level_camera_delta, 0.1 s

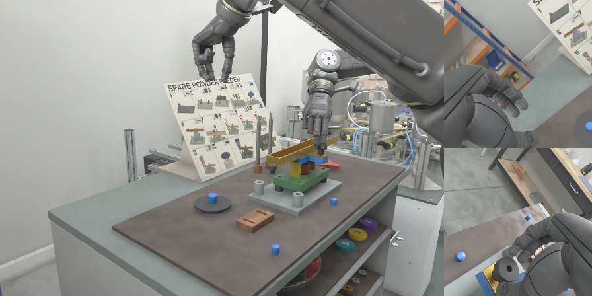R 239 246 871, -2 100 -5, -32 -5 -95, 32, tips 13 17 105, 20 62 106, 5 61 105, -8 34 55, -18 33 50. L -11 76 747, 0 100 0, 75 0 -66, 25, tips 13 -21 105, 20 -58 105, 5 -58 105, -8 -34 56, -18 -33 50. Base. Camera 397, 0 29 96, 100 0 0

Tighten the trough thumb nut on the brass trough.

R498503496498443499501t500500500m500499500r500500500l499500499 L500500500500500500501t500501500i501500501m500500500r500500500l500500500
